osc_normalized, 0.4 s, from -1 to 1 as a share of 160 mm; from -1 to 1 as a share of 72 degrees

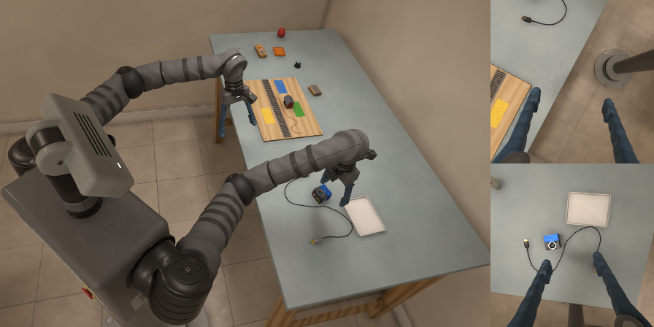R 619 -350 168, 16 -7 -98, -37 -93 1, 84. L 629 69 157, -8 -24 -97, -94 34 0, 124. Camera -88 -428 1060, 53 32 -79, 61 -78 9

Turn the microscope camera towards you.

[0.213, 0.195, -0.310, -0.017, -0.040, 0.002, -0.35, 0.000, 0.000, 0.000, 0.000, 0.000, 0.000, -1.00]
